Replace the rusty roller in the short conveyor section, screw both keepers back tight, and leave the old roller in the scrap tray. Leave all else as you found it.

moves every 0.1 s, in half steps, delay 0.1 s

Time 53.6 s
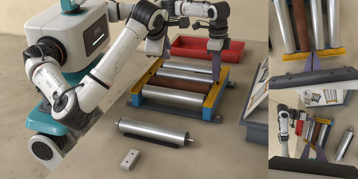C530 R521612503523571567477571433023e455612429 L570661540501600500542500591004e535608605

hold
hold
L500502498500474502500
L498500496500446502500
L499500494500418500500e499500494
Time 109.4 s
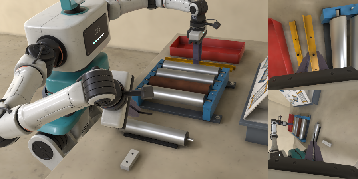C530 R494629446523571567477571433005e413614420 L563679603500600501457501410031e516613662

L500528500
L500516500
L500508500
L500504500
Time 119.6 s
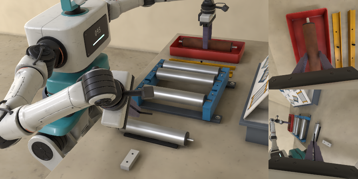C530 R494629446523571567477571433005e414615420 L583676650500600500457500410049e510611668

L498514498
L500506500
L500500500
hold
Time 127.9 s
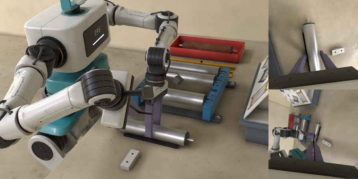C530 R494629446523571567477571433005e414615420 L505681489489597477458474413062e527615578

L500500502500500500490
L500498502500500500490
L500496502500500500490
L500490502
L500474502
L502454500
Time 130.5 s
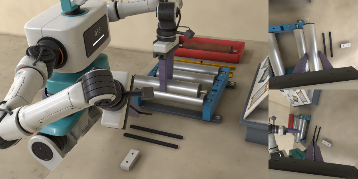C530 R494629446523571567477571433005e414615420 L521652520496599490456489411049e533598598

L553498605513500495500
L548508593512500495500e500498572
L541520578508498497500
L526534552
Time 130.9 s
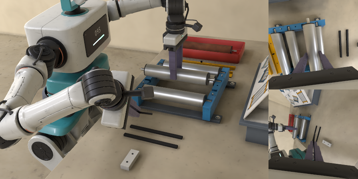C530 R494629446523571567477571433005e414615420 L533654541500600498456498410049e534599614

L513544529502500500500
L505540512
L500530502
L500522500
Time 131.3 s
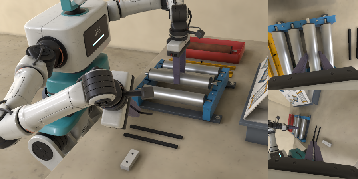C530 R494629446523571567477571433005e414615420 L535662546500600500456500410049e534603621

L500516500
L500514500
L500514500
L498512500
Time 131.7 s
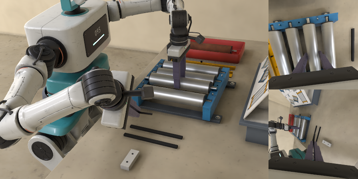C530 R494629446523571567477571433005e414615420 L536668546500600500456500410049e534606621

L498510500
L500508500
L500504500
hold
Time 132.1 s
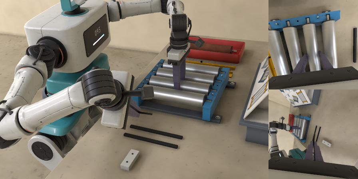C530 R494629446523571567477571433005e414615420 L536671546500600500456500410049e534608622

hold
L500502500502500500514
hold
L500502500500500500500
hold
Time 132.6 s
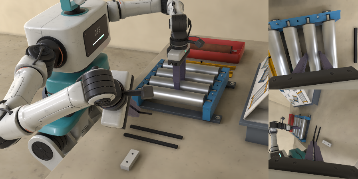C530 R494629446523571567478571433005e414615420 L536671546500600500456501410055e534608621

hold
hold
L500496500
L500488500
L500472500
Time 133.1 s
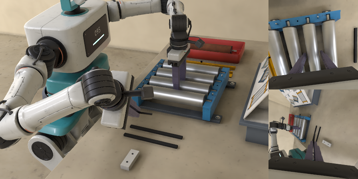C530 R494629446523571567477571433005e414615420 L536671546500600500456500410063e534608621

L500452500e498470500
Re500498500 L503438508500500500483
L508436521
L521450544
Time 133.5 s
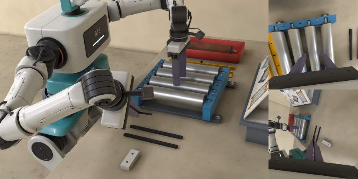C530 R494629446523571567477571433005e414615420 L536662547500600500456500410063e534602622

L532472569
L539490584
L542500592
L545504598
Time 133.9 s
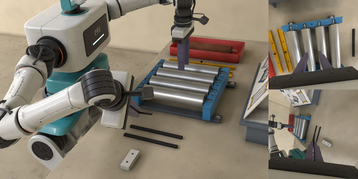C530 R494629446523571567477571433005e414614420 L542654560500600500456500410046e531600634

L545504600
L545504598
L546504596
L544508594
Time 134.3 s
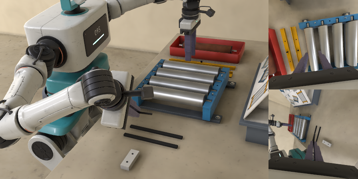C530 R494629446523571567477571433005e414614420 L551655579500600499456499410046e524603650

L540516588e468504544
L532532569
L523550546
L513558525502498500500
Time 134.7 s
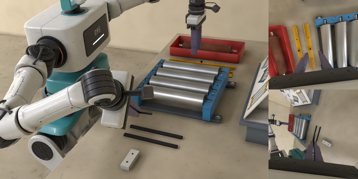C530 R494629446523571567478571433005e414614420 L561659600500600499456499410046e518605660

L505550510
L500534502
hold
hold
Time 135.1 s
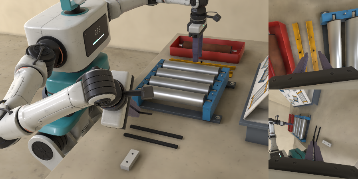C530 R494629446523571567477571433005e414614420 L563670603500600500457500410046e516609662

hold
hold
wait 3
L500506500
L500514500
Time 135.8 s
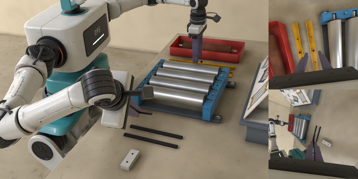C530 R494629446523571567477571433005e414614420 L563670603500600500457500410046e516609662

L500528500
L500538500
L500544500
L500542502
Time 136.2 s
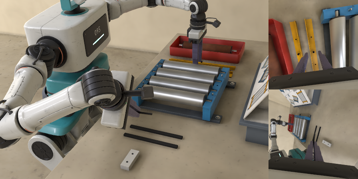C530 R494629446523571567477571433005e414614420 L563677603500600500457500410046e516611662

L500538500
L500530500
L500518500500502500500
L502508500
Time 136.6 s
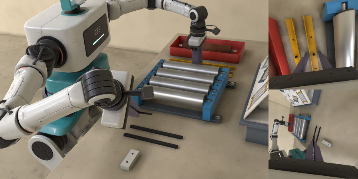C530 R494629446523571567477571433005e414614420 L563684603500600500457500410046e516613662

L500504500
hold
hold
L500500500500500500460
L500500500500500500460
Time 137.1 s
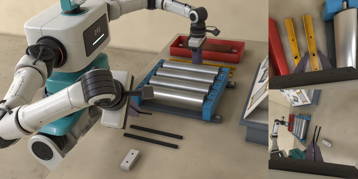C530 R494629446523571567477571433005e414614420 L563685603500600500456500410046e516614662

L500500500500500500460
hold
L500500500500500500468
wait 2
L500496500
L500492500
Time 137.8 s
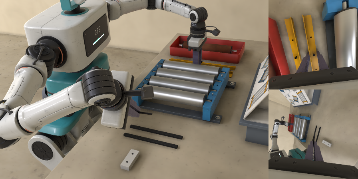C530 R494629446523571567477571433005e414614420 L563685603500600500456500410031e516614662

L500478500
L500464498
L500448498e500478502
L502440500
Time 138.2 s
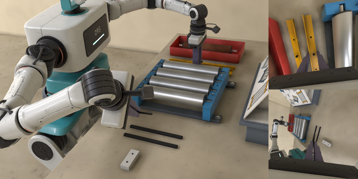C530 R494629446523571567477571433005e414614420 L563681603500600500456500410031e516613662

L500448502
L500462500
L500480498
hold
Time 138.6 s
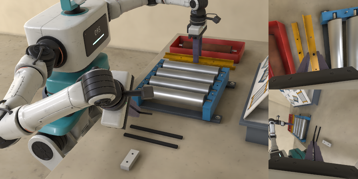C530 R494629446523571567477571433005e414614420 L563670603500600500456500410031e516609662

hold
hold
L500490500
L500480500
L500462500
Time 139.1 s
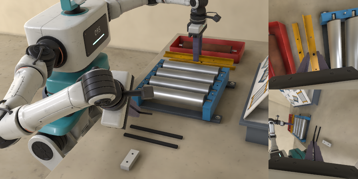C530 R494629446523571567477571433005e414614420 L563669603500600500456500410031e516608662

L500450500500502500500
L501444494500512500500
L502448484500526500500
L505460467500540500500
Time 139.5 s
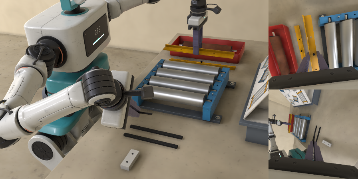C530 R494629446523571567477571433005e414614420 L563659603500600500453500412031e517606661

L507476453500552500500e526482463
L510488443500558500500
L511494434500560498500
L511496430500560498500
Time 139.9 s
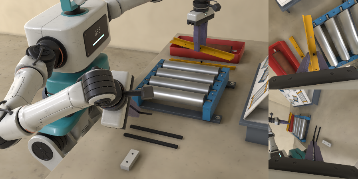C530 R494629446523571567477571433005e414615420 L564653593499600500424500435031e522603653

L511496432500562500500
L511496432500562500500
L511498432500560498500
L511498432498560498500
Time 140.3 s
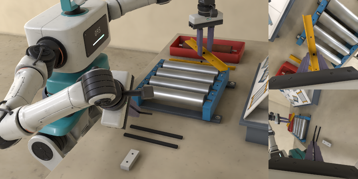C530 R494629446523571567477570433005e414615420 L566653578499600501403499477031e529602641

L511498430498560500500e518492442
L511500430500558500500e515490438
L511500430500554498500
L511502432500542498500
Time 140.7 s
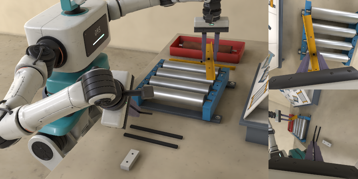C530 R494629446523571567477571433005e414615420 L569653563499600500402499522031e533601627

L511502434500526498500
L511502434500512498500
L509504437
L508514447
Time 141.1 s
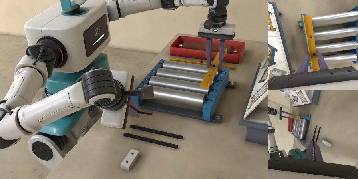C530 R494629446523571567477570433005e414615420 L571653549500600501410500543031e535601612

L508524461
L504532477
L501536492
L500530498
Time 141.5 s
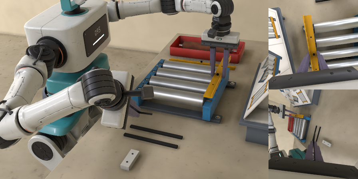C530 R494629446523571567477571433005e414615420 L572657540500600501410500543031e534603603

L500520500
hold
L500500500
hold
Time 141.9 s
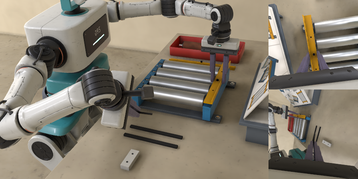C530 R494629446523571567477571433005e414615420 L572663539500600501410500543031e535605604

hold
L500500500
L500502500
L498506500500502500500e500496502
L498508500
L500508502
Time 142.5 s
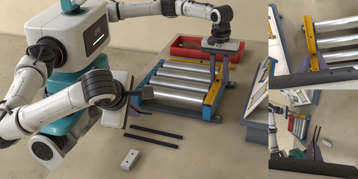C530 R494629446523571567477571433005e414615420 L572664539500600500410500544031e535605604

L500510502
L500510500
L500508500
L500504500
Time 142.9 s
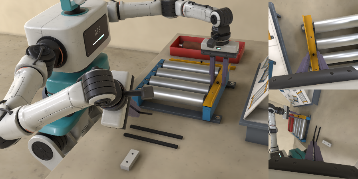C530 R494629446523571567477571433005e414615420 L572667539500600501410500544031e535606604

L500502500
hold
L500500500
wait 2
L500502500500500500514
L500502500500500500510
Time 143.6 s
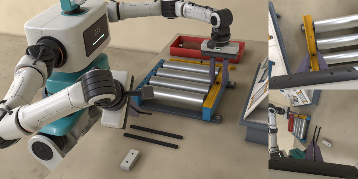C530 R494629446523571567477571433005e414615420 L572667539500600500410500544031e535607604

hold
hold
L500496500
L500488500
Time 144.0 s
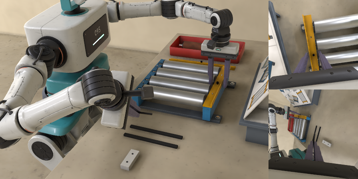C530 R494629446523571567477571433005e414615420 L572668539500600500410500544041e535607604

L500472502
L500454504
L500446520500496500505
L498450540500490500500
